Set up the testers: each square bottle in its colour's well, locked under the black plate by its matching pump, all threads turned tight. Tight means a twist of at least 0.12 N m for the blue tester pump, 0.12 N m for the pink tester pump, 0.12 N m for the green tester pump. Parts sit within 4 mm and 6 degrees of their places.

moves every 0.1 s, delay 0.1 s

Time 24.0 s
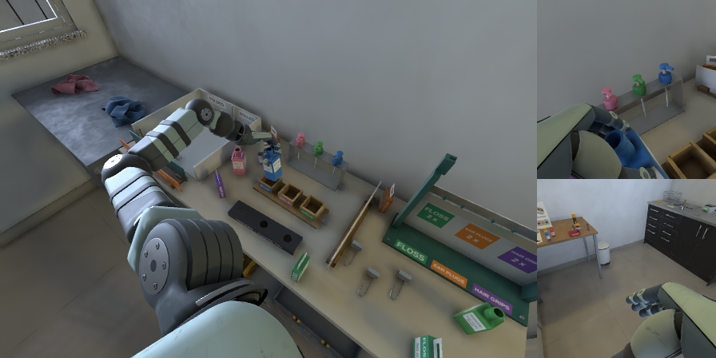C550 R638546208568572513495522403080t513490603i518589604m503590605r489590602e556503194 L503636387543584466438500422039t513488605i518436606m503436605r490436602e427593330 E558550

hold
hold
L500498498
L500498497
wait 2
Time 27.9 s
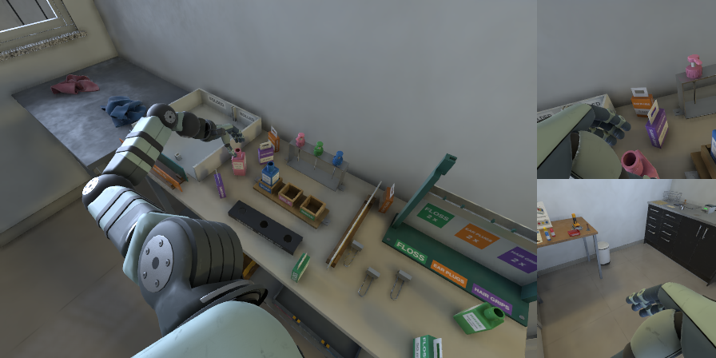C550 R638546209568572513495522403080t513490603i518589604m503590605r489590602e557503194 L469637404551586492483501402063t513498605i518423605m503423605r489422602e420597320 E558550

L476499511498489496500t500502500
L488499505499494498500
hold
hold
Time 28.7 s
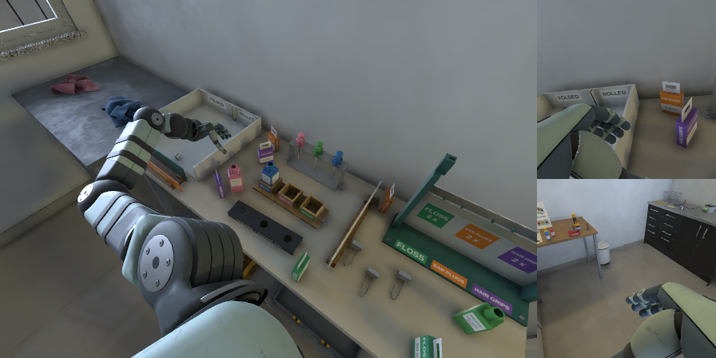C550 R638546208568572513495522403080t513490603i518589604m503590605r489590602e557503194 L463637403554584498498500400066t513500604i518422605m503421605r489421602e418600314 E558550

L498498456501488501500e490523459
L499498461500489501500e493517465
L500499473500493501500
L500500487500496500500
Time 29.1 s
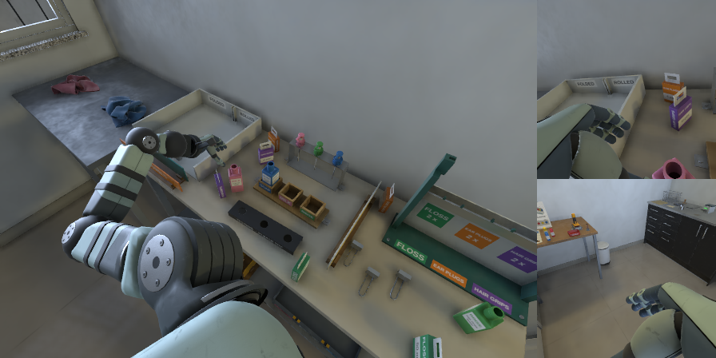C550 R638546209568572513495522403080t513490603i518589604m503590605r489590602e557503195 L463636389552585507513501401066t513500604i518422605m503421605r489421602e415608301 E558550

hold
hold
hold
L503504493500498500500
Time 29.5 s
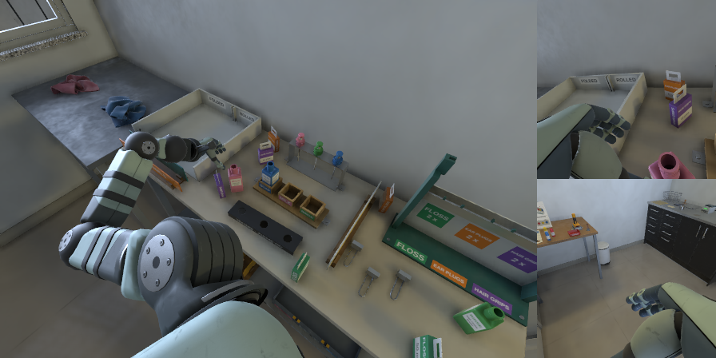C550 R638546209568572513495522403080t513490603i518589604m503590605r489590602e557503194 L462637388552585508514500401066t513500604i518422605m503421605r489421602e414608299 E558550

L508510489500496500500t500498500i500501500m500502500r500501500e499503491
L512517491500497500500t500494501i500504501r500502500e497500492
L514521496500498500500t500499500i500502500m500501500r500501500e498497497
L514523500t500498500i500502500r500502500e499497501
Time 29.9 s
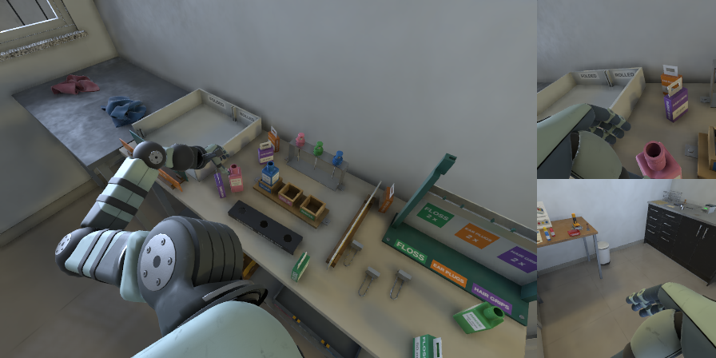C550 R638546209568572513495522403080t513490603i518589604m503590605r489590602e557503195 L466642386552585510518500402061t513497605i518424606m503423605r489422602e414608297 E558550

L514522502t500493500i500504500m500502500r500506500e499496504
L512519501t500499500i500502500m500503500r500502500e499495506
L509515500t500497500i500504500m500505500r500504500e498494506
L505508499t500497500i500504500m500505500r500505500e499495505
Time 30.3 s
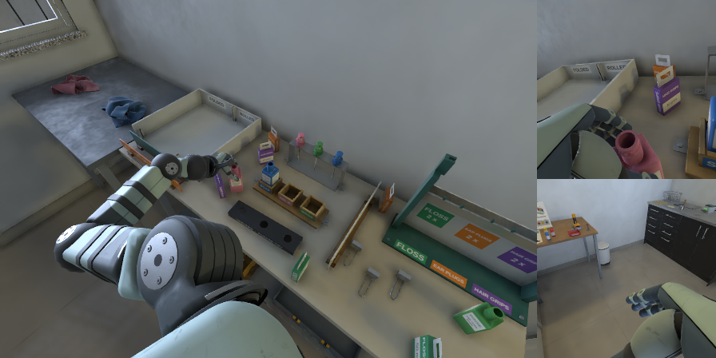C550 R638546209568572513495522403080t513490603i518589604m503590605r489590602e557503194 L472652386552585510519500402056t513494605i518427606m503425605r489426602e413607298 E558550

Lt500497500i500505500m500505500
Lt500497500i500505500m500505500r500505500
Lt500497500i500505500m500505500r500505500
Li500505500m500505500r500505500
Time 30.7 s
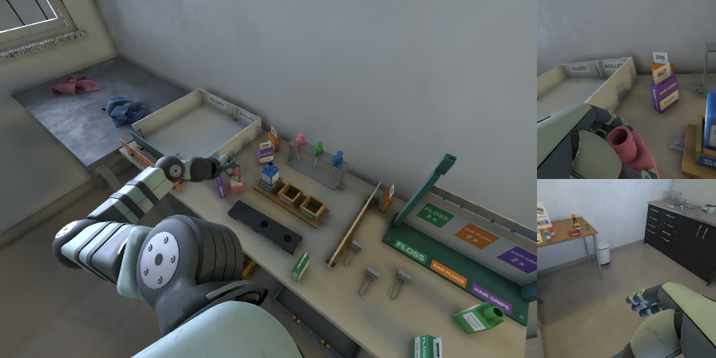C550 R638546209568572513495522403080t513490603i518589604m503590605r489590602e557503195 L473653386552585510519500402047t513491605i518433605m503431605r489431602e413605299 E558550

Lt500497500i500505500m500505500r500505500
Lt500501500i500501500m500505500r500505500
Lm500505500r500505500
Lm500503500r500501500
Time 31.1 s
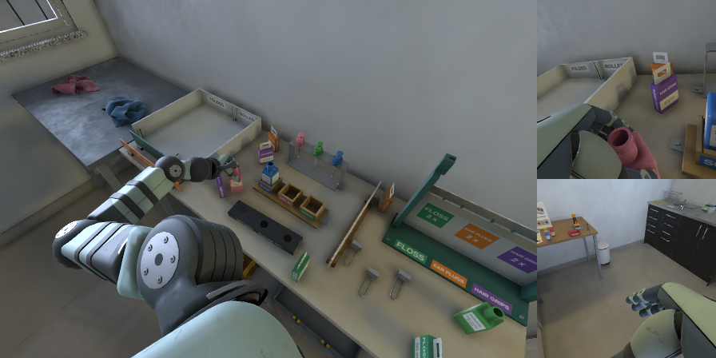C550 R638546209568572513495522403080t513490603i518589604m503590605r489590602e557503195 L472653386552585510519500402042t513491605i518436606m503436605r489437602e413605299 E558550

Lt500491499i500506499m500501499r500501500
Lt500481497i500510498m500502499r500502499
L500494499t501476495i500513497m500504498r500504499
L500484498t501478496m500505498e494484505
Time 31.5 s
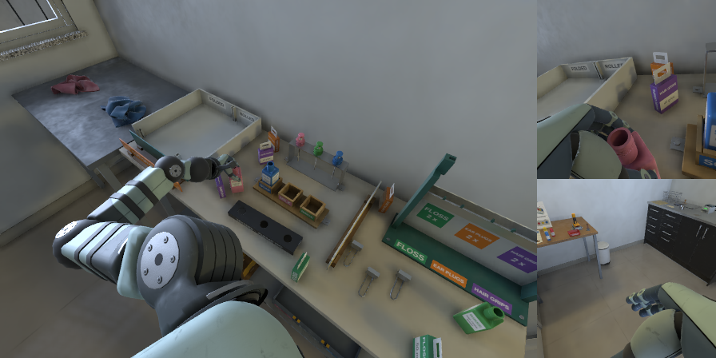C550 R638546209568572513495522403080t513490603i518589604m503590605r489590602e557503195 L473652386552585510519500402039t513489604i518438605m503437605r489438602e413605299 E558550

L504471497500502500500t501478495i499514497m501508498e492475509
L509459496500505500500t500478496
L514452495500508500500
L517451493500509500500m500507499
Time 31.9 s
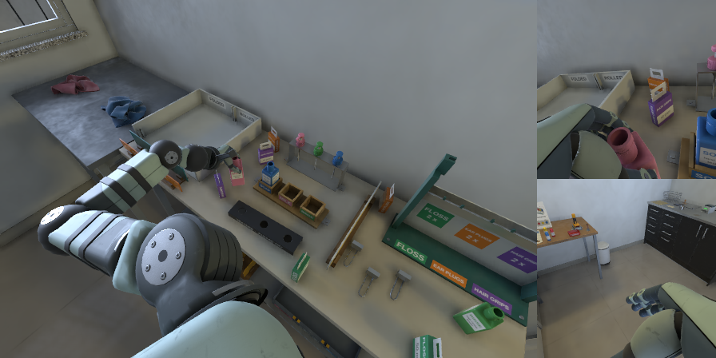C550 R638546209568572513495522403080t513490603i518589604m503590605r489590602e557503195 L475640386552585508515500401039t513489604i517438605m504438605r489438602e411597302 E558550

L522453492500512500500
L529458490500516500500
L535468489500520500500
L540480488500522500500
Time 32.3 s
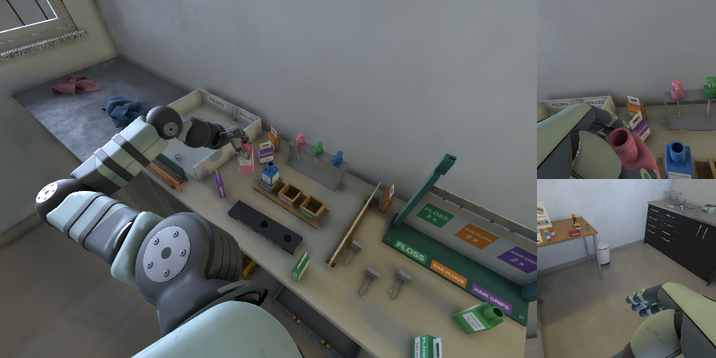C550 R638546209568572513495522403080t513490603i518589604m503590605r489590602e557503195 L488620382553585495490500400039t513489605i517438605m503438605r489438602e412587313 E558550

L542490487500524500500
L542496487500524500500
L542502486500524500500
L543510486500523500500
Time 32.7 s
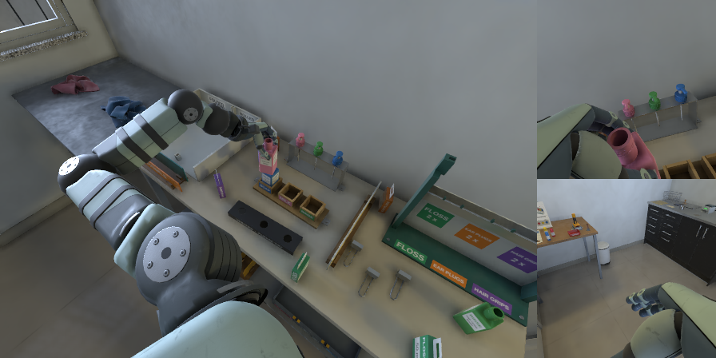C550 R638546209568572513495522403080t513490603i518589604m503590605r489590602e557503194 L504617377548585479460500408039t513489605i517438605m503438605r489438602e417584321 E558550

L538522488500519499500
L528535490500512499500
L517537493500506500500
L509529496500503500500
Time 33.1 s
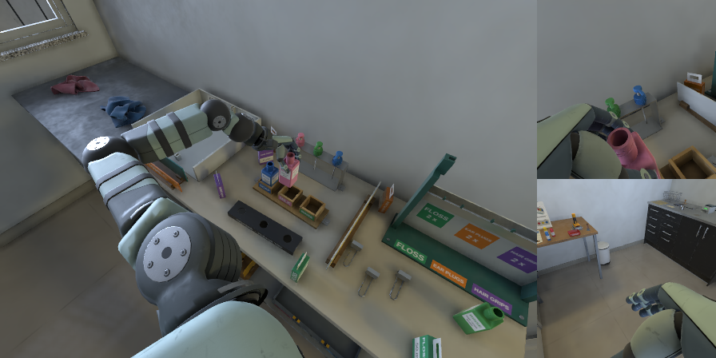C550 R638546209568572513495522403080t513490603i518589604m503590605r489590602e556503194 L518629372542585468439500421039t513489605i517438605m503438605r489438602e424581331 E558550

L503517497
L500507498
hold
hold
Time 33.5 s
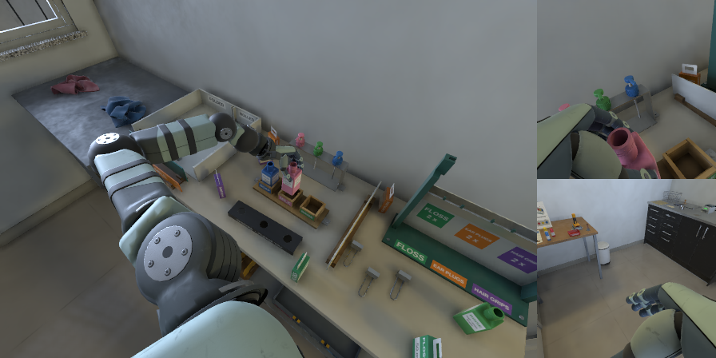C550 R638546209568572513495522403080t513490603i518589604m503590605r489590602e556503194 L520636372541585467438500422039t513489605i517438605m503438605r489438602e426581332 E558550

hold
L500504500502500499500
L501509501503501498500
L500512500t499477495
L500513499
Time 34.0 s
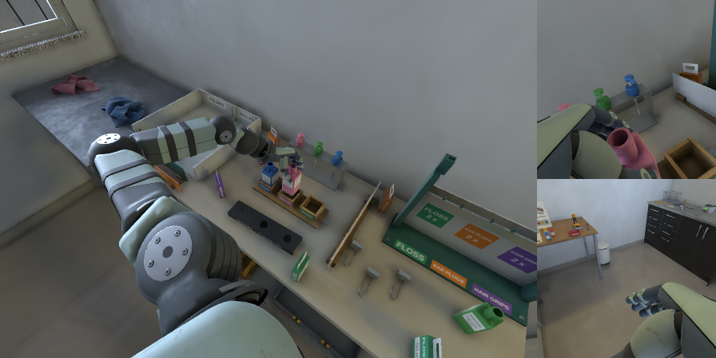C550 R638546209568572513495522403080t513490603i518589604m503590605r489590602e556503194 L520638372542585469437503422039t513489605i517438605m503438605r489438602e426581333 E558550

L500513499
L500513499
L500513499
L500512498
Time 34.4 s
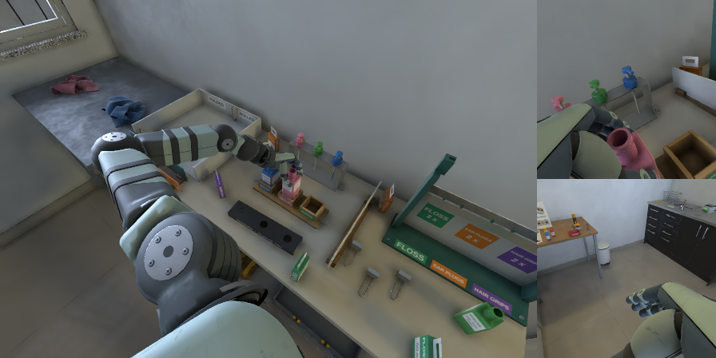C550 R638546209568572513495522403080t513490603i518589604m503590605r489590602e556503194 L520644373542585469437503422039t513490604i517438605m503438605r489438602e427581333 E558550

L500512498
L499511499
L499506499
hold
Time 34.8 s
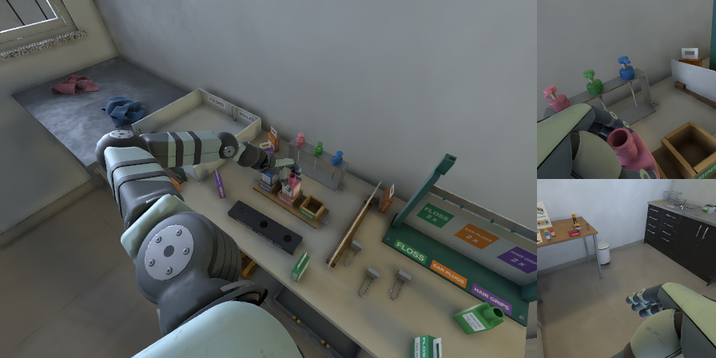C550 R638546209568572513495522403080t513490603i518589604m503590605r489590602e556503194 L520650373542585469437503422039t513490604i517438605m503438605r489438602e429581335 E558550

hold
L500499498501500501500t500482497i500510498m500505498
Lt500494500i500503500m500502500r500501500
L500499498501501501500t500501500i500499500m500499500r500499500
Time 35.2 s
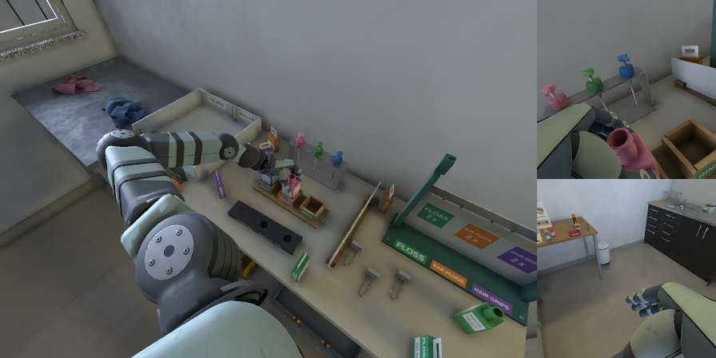C550 R638546209568572513495522403080t513490603i518589604m503590605r489590602e556503194 L520650372542586470437503422039t513490604i517438605m503438605r489438602e429581335 E558550

hold
Li500499500m500499500r500499500
L499498499t499500500m500499500r500499500
L497489501t500502500i500498500m500497500r500497500
L496479501i500497500
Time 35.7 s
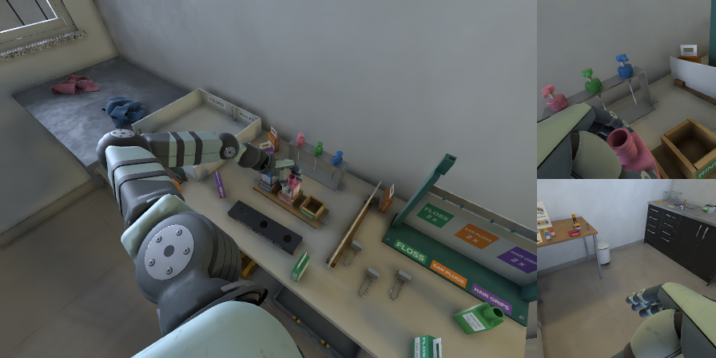C550 R638546209568572513495522403080t513490603i518589604m503590605r489590602e556503194 L520650372541586470437503423043t513492604i517436605m503436606r489437602e429581335 E558550

L501471497t500505500i500493500m500493500r500493500
L509468490500502500500t500506500i500491500m500491500r500490500
L523478479500504500500i500491500m500491500r500490500
L536492470500506500500t500499500i500498500m500498500r500497500
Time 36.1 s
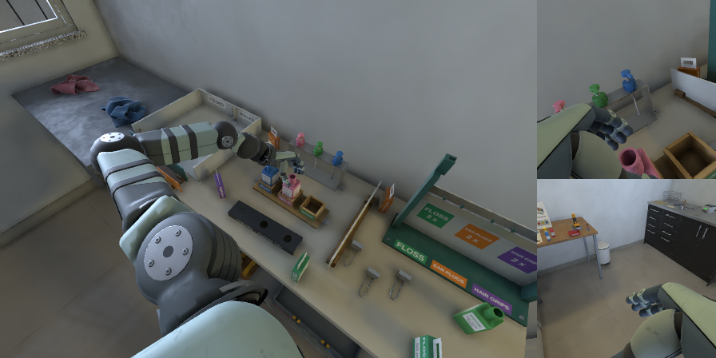C550 R638546209568572513495522403080t513490603i518589604m503590605r489590602e557503194 L522638370541586469435503424056t512497604i517428605m503428606r489428602e428581334 E558550

L541499465499506500500t500501500i500497500m500498500r501498500
L542499464499506500500m500498500r501498500
L541499464499506500500t500501500
L540499464499506499500r500498500
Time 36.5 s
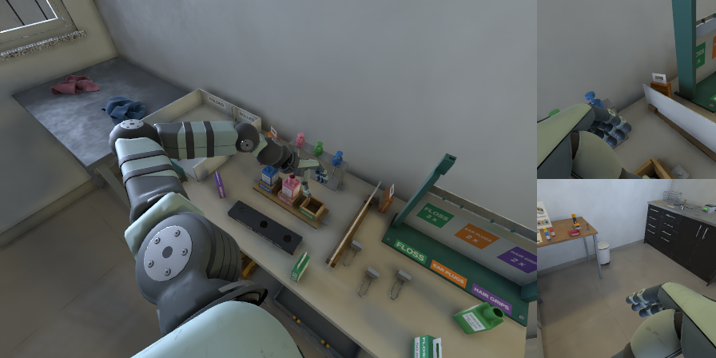C550 R638546209568572513495522403080t513490603i518589604m503590605r489590602e556503194 L540637356537586464429502430061t512498604i518424606m503425606r490424602e440576343 E558550

L539499464499505499500i500499500
L540499464499505500500m500499500
L541499465500506500500
L541499465500506500500t500501500i500499500
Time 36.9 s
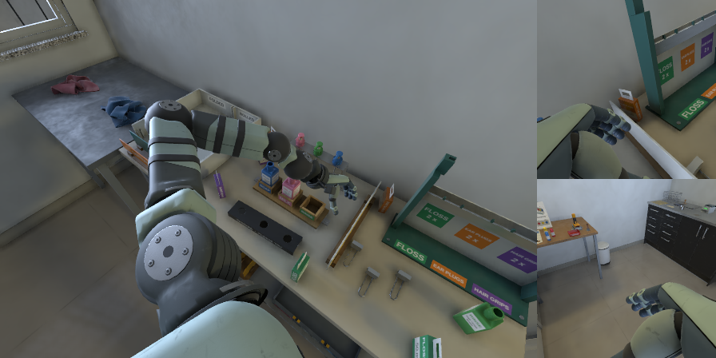C550 R638546209568572513495522403080t513490603i518589604m503590605r489590602e556503194 L558637341535585460423501436062t512498604i518423606m503424606r490423602e459570350 E558550

L540499465499506500500
L540499465499506499500r500499500
L540499465499505499500e550498500
L540499464499505500500m501499500
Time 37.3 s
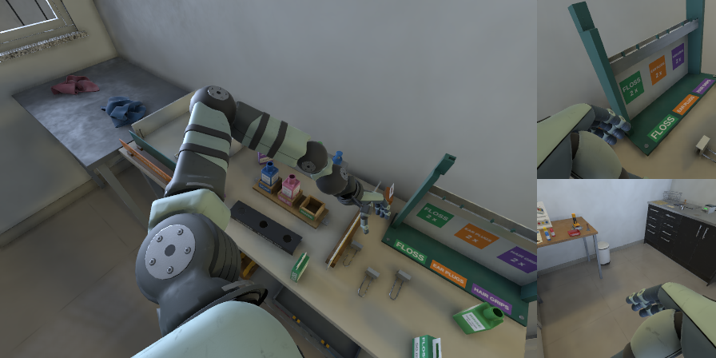C550 R638546209568572513495522403080t513490603i518589604m503590605r489590602e556503194 L575637327531584456418501443063t512499604i518423606m503423606r490422602e480567352 E558550

L540499464499506500500
L540499465500506499500i500499500
L540499465500505499500
L540499465499505500500t500501500r500499500
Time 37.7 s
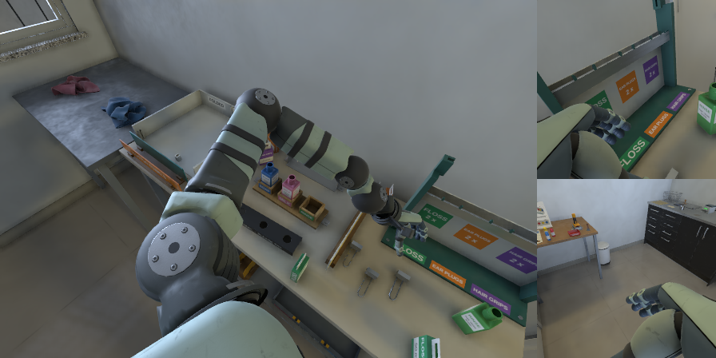C550 R638547209568572513495522403080t513490603i518589604m503590605r489590602e556503194 L593638312528584453413501450064t512499604i518422606m504422606r490422602e502567348 E558550

L540499465499506500500
L540499466500506500500m500499500e541505476
L539498467500505499500e539508474
L535499469499505499500
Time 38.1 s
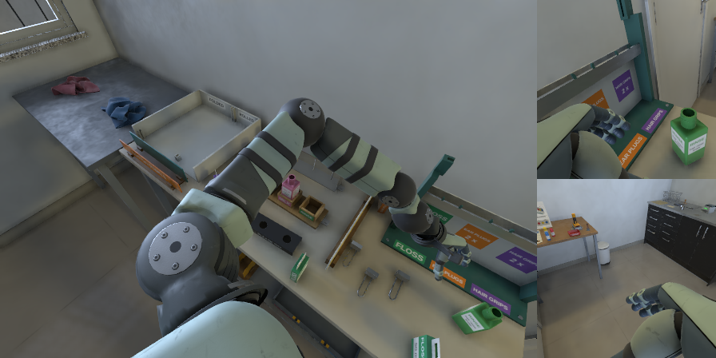C550 R638546208568572513495522403080t513490603i518589604m503590605r489590602e555503194 L610637297523583450409500458065t512500604i518422606m504422606r490421602e520568338 E558550

L528498475499504500500
L519499483500503500500
L509499491
hold
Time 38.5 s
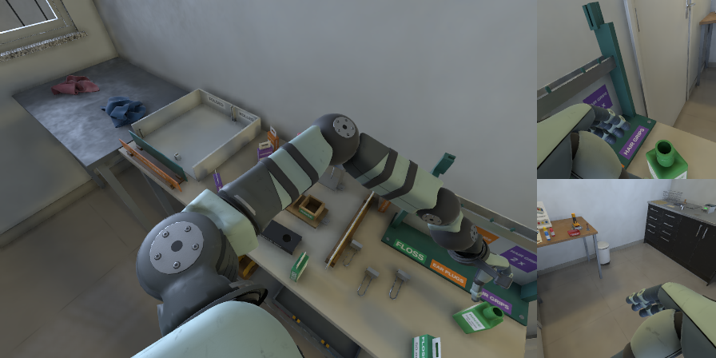C550 R637546208568572513495522403080t513490603i518589604m503590605r489590602e555503194 L621636288520583448407500463066t512500604i518422606m504422606r490421602e529569330 E558550

hold
hold
hold
hold
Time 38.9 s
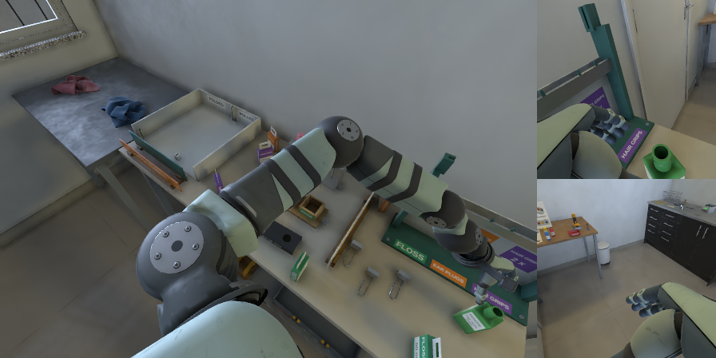C550 R638546208568572513495522403080t513490603i518589604m503590605r489590602e555503194 L622636288521583448407500463066t512500604i518422606m504422606r490421602e529569330 E558550

L498500501
hold
L498500501
hold
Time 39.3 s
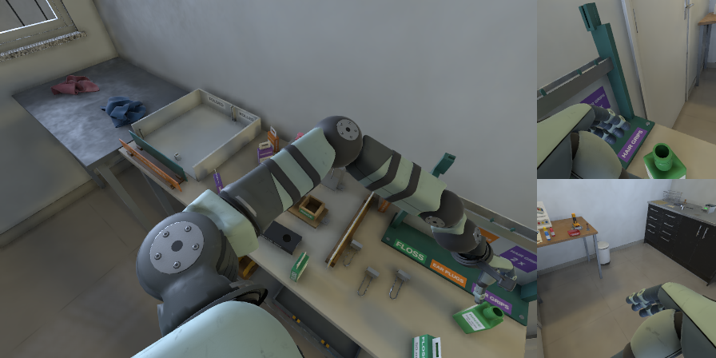C550 R638546208568572513495522403080t513490603i518589604m503590605r489590602e555503194 L621637288521583448407500463066t512500604i518422606m504422606r490421602e528569330 E558550

hold
hold
L501506496
L502513492500499500500t500499500m500501500r500501500
L503519488
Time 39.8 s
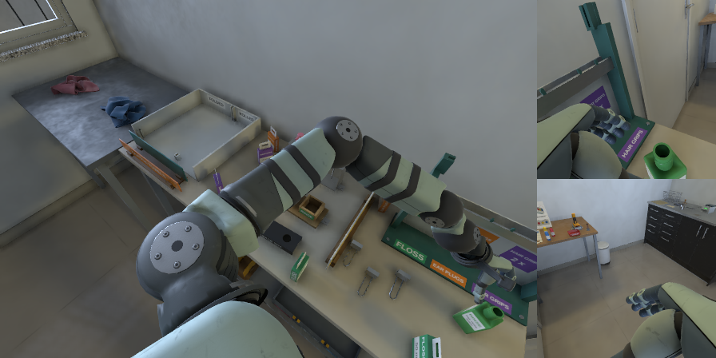C550 R638546208568572513495522403080t513490603i518589604m503590605r489590602e555503194 L622639287521583448407500463066t512500604i518422606m504422606r490421602e530571329 E558550

L505521486t500498500i500501500
L505522486500499500500t500498500i500501500r500502500
L504521486t500492500i500504500m500502499r500505500
L503517488t500497500i500502500m500503500r500502500
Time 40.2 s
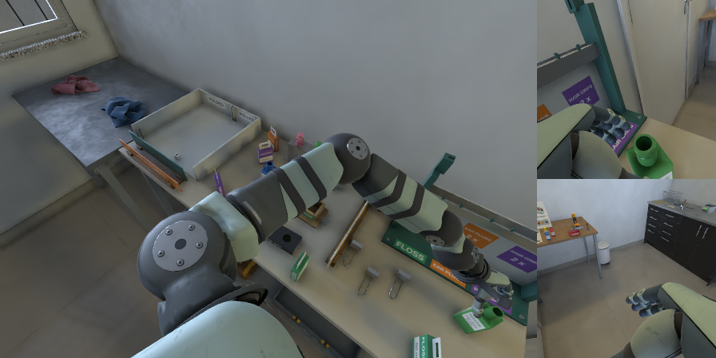C550 R638546208568572513495522403080t513490603i518589604m503590605r489590602e555503194 L624648282521583448408500462063t512498604i518423606m504422606r490423602e534577324 E558550

L502513491t500495500i500504500m500505500r500504500
L501507496t500496500i500504500m500505500r500504500
Lt500495500m500505500r500504500
L499499500t500496500i500504500m500505500r500505500
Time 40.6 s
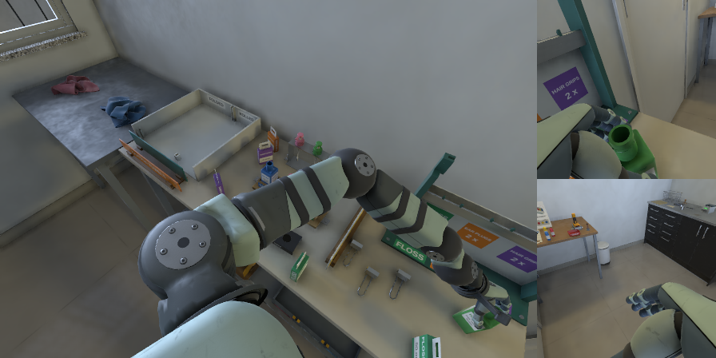C550 R638546208568572513495522403080t513490603i518589604m503590605r489590602e555503194 L625653279521583449408500462052t513492604i518428606m504428605r490428602e536580322 E558550

Lt500496500i500504500m500505500r500505500
Lt500496500i500504500m500505500r500505500
Lt500496500i500504500m500505500r500505500
Lt500501500i500505500m499502500r500505500
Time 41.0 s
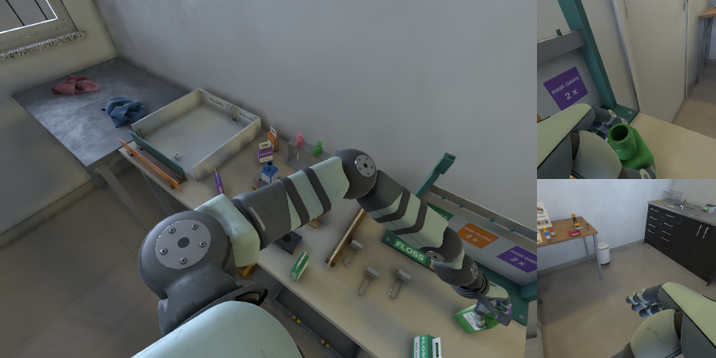C550 R638546208568572513495522403080t513490603i518589604m503590605r489590602e555503194 L625653279521583449408500462043t513488604i517432606m504433605r490433602e536580321 E558550

Li500505500m499500500r500503500
Li500505500m500499500r500500499
Lt500491499i500503499m500503499r500501499
Lt501481498i500506499m500505499r500503499
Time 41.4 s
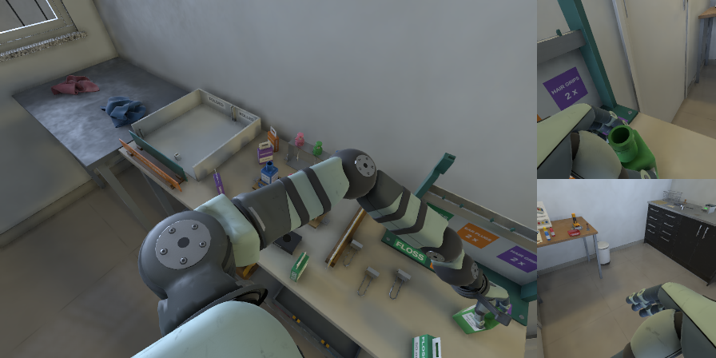C550 R638546208568572513495522403080t513490603i518589604m503590605r489590602e555503194 L625653279521583449408500462043t513490605i517436606m503434605r490436602e536580321 E558550

L498494500t502475495i500510498m500507498
L498484501t502478495
L493472506500499499500t501477495i500513498m500508499e492486512
L483463513500498500500t500478495
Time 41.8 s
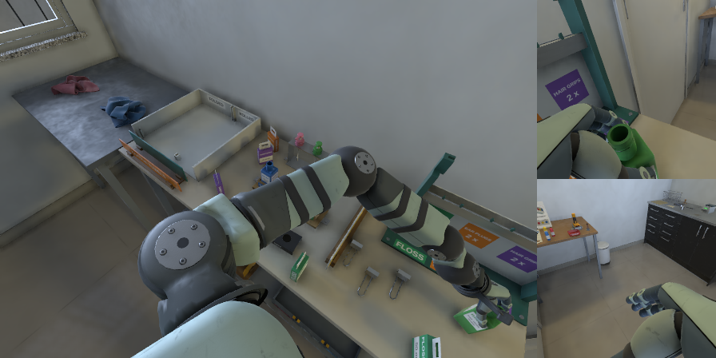C550 R638546208568572513495522403080t513490603i518589604m503590605r489590602e555503194 L625649279522583449408500461039t514487604i518435605m503435605r490436602e534576324 E558550

L475459521500496500500
L471460525500496500500
L468466528500495500500
L465473531500494500500
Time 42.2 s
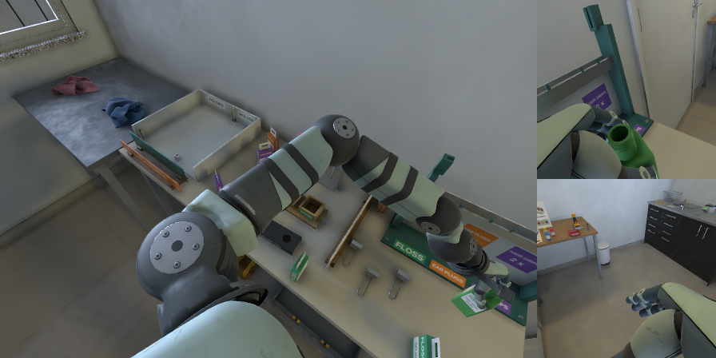C550 R638547208568572513495522403080t513490603i518589604m503590605r489590602e555503194 L615633288525583450410500456039t513487605i518436606m503436606r490436602e522565336 E558550

L462482533500494500500e460490526
L460490535500494500500
L459495536500494500500
L459498536500493500500
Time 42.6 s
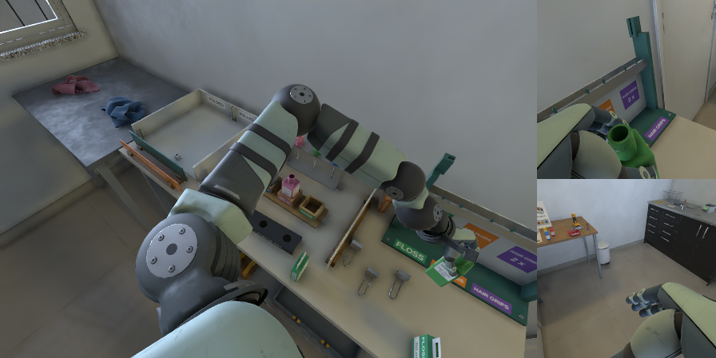C550 R638546208568572513495522403080t513490603i518589604m503590605r489590602e555503194 L601626301529583452414501449039t513487605i518436606m503436606r490436602e509561344 E558550

L459499535500493500500
L459500535500493501500
L460500536500493501500e450508509
L460499535500494500500e446513506
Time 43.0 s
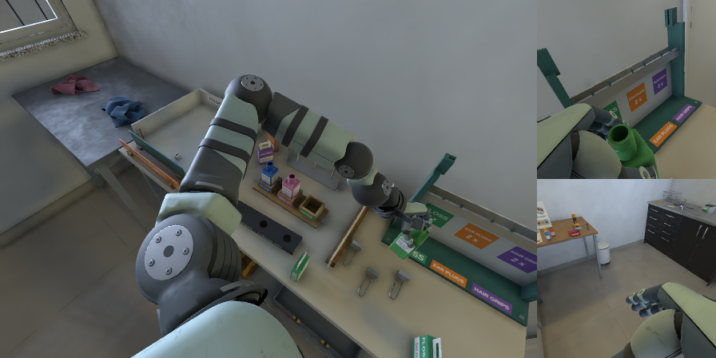C550 R638546208568572513495522403080t513490603i518589604m503590605r489590602e556503194 L584626317534583455420500440039t513487605i518436606m503436606r490436602e488561351 E558550

L459499535500494500500
L459499536501493500500
L459500535500493500500
L460499535500493500500
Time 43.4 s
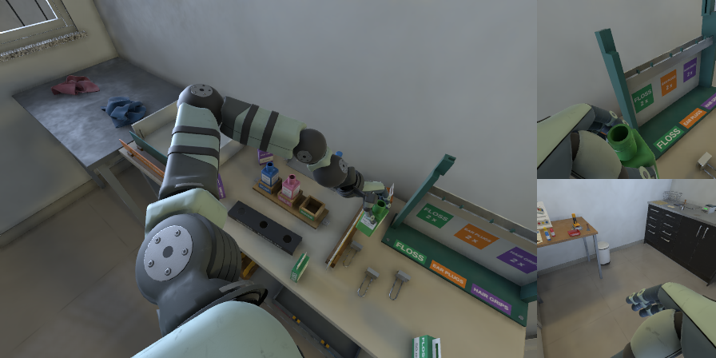C550 R638547209568572513495522403080t513490603i518589604m503590605r489590602e556503194 L564626334539583460427500431039t513487605i518436606m503436606r490436602e458569350 E558550

L460499535500493501500
L460499535500493501500
L462505534501494500500
L465515531501495500500t499478495m501508498
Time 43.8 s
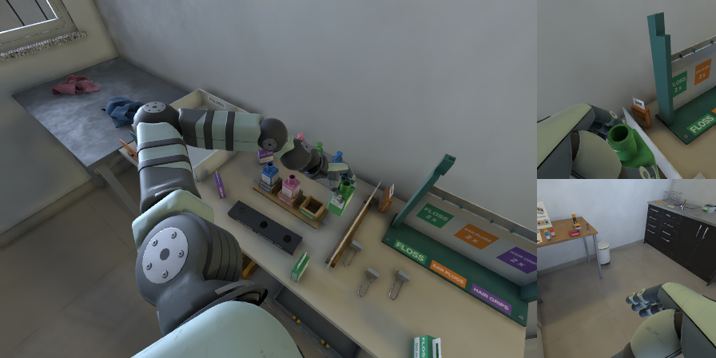C550 R638546209568572513495522403080t513490603i518589604m503590605r489590602e556503194 L547626350543583463435500424039t513487605i518436606m503436606r490436602e440576343 E558550

L473521523500496500500
L484521514
L493515506
L497507501
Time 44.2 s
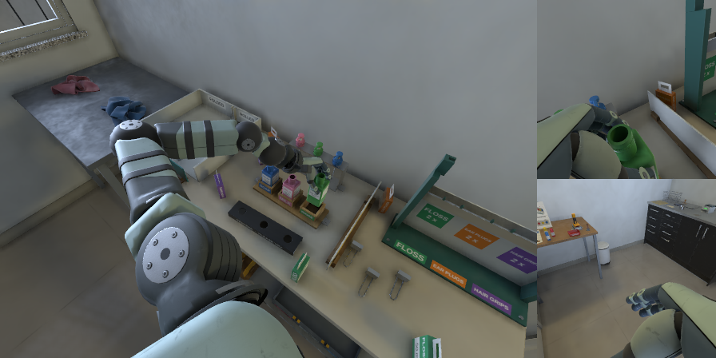C550 R638546209568572513495522403080t513490603i518589604m503590605r489590602e557503194 L537635359544583465438500421039t512487604i518436606m504436606r490436602e435579339 E558550

hold
hold
hold
hold
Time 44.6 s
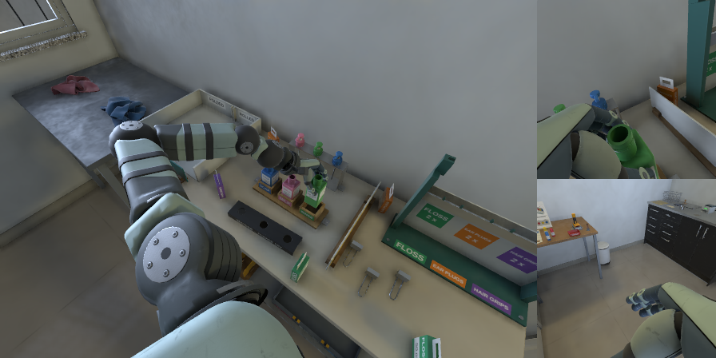C550 R638547209568572513495522403080t513490603i518589604m503590605r489590602e556503194 L537636359544583465438500421039t512487604i518436606m504436606r490436602e434579339 E558550

hold
L501498497
hold
hold
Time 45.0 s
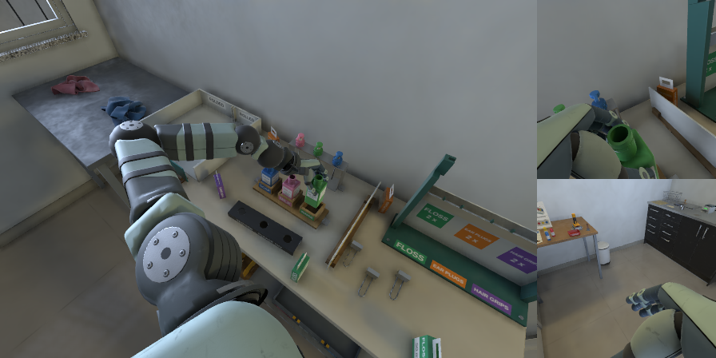C550 R638547209568572513495522403080t513490603i518589604m503590605r489590602e556503194 L537636359544583465438500421039t512487604i518436606m504436606r490436602e434579339 E558550

L500499499
hold
L500500499
L500504498501501500500
L499509498501502500500
L499512498
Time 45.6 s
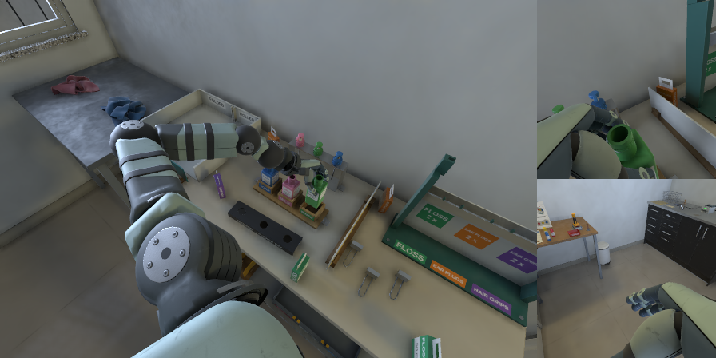C550 R638546209568572513495522403080t513490603i518589604m503590605r489590602e556503194 L537637359544583466437501422039t512487604i518436606m504436606r490436602e435579340 E558550

L500514498500501500500
L500514498
L500513499
L500513499
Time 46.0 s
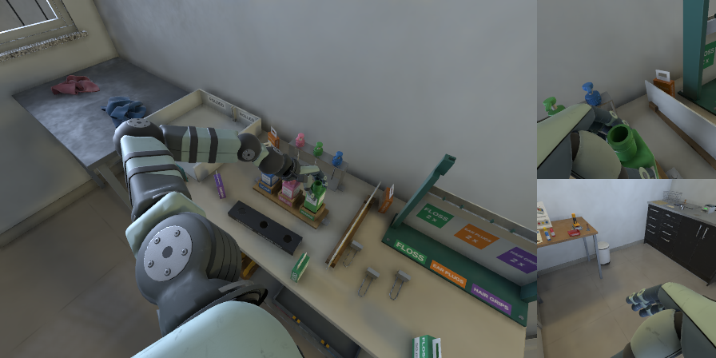C550 R638546209568572513495522403080t513490603i518589604m503590605r489590602e556503194 L537644359543583465436500423039t512487604i518436606m504436606r490436602e437578341 E558550

L500514498
L499512498
L499511498
L499506499
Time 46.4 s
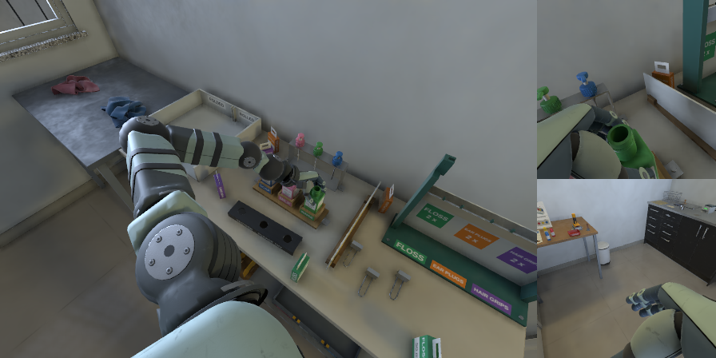C550 R638547209568572513495522403080t513490603i518589604m503590605r489590602e556503194 L537650359543583465436500423039t512487604i518436606m504436606r490436602e439578342 E558550

hold
Lt501478495
hold
L500499498t501483497i499509498m500506498r500503500
L500499498501500501500t500494500i500503500m500502500r500501500
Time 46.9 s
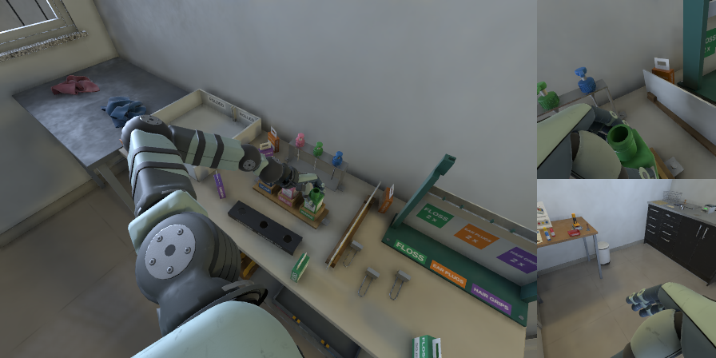C550 R638546209568572513495522403080t513490603i518589604m503590605r489590602e556503194 L537651359543583465436501423039t513487604i518436606m504436606r490436602e439578342 E558550

Lt500501500i500499500m500499500r500499500
L500499499501500501500
Li500499500m500499500r500499500
Lt500501500i500499500m500499500r500499500
